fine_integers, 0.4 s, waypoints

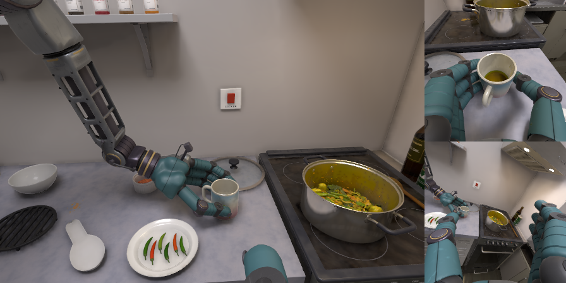R 630 -92 400, 64 77 -7, 72 -55 42, 202, tips 0 -119 232, 37 116 235, 0 116 235, -37 116 235. L 775 410 27, 74 -47 -47, -53 -85 0, 78, tips 0 57 231, 37 -44 234, 0 -50 234, -37 -48 235. Camera 453 -116 527, 43 79 -44, 87 -48 -2
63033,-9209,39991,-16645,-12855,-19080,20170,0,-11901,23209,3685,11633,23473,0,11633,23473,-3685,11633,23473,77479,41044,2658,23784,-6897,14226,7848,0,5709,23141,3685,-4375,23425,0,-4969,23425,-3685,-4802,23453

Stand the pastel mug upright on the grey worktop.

63053,-9189,40004,-16634,-12852,-19092,20170,0,-11900,23209,3685,11633,23474,0,11633,23474,-3685,11633,23474,77440,41045,2484,23789,-6885,14211,8119,0,5820,23145,3685,-4489,23436,0,-5080,23430,-3685,-4914,23459
